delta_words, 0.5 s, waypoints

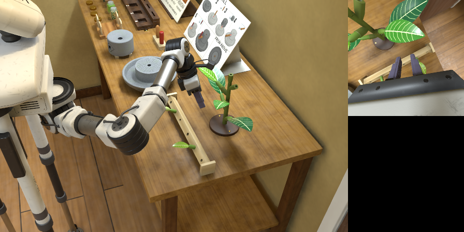R 101 878 1031, 38 92 -12, 7 -15 -99, 24. Base. Camera 1088, 0 68 74, 100 -1 0

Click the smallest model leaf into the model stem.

R left 30 down 124 near 59 tipnear 8 ccw 26 tipleft 1 B500500500
